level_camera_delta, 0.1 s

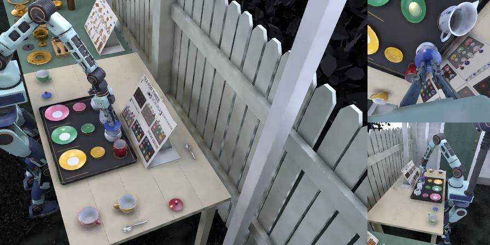R -260 1314 1301, 21 98 -6, 26 1 97, 15. Base. Camera 1443, 6 70 71, 100 -9 0

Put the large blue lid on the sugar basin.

R500505499501500500494 B500500500
